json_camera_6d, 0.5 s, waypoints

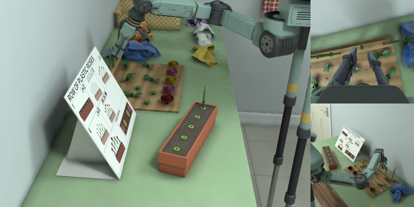R -158 -231 2007, -43 75 51, 31 -41 86, 30. Base. Camera 806, 3 -90 -44
{"arm": {"position": [-0.158, -0.231, 2.007], "rotation": [-0.851, -0.523, 0.051, 0.305, -0.413, 0.858], "gripper": 0.030}, "base": [0.000, 0.000, 0.000]}

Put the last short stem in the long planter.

{"arm": {"position": [-0.189, -0.215, 2.023], "rotation": [-0.850, -0.525, 0.051, 0.305, -0.412, 0.859], "gripper": 0.030}, "base": [0.000, 0.000, 0.000]}
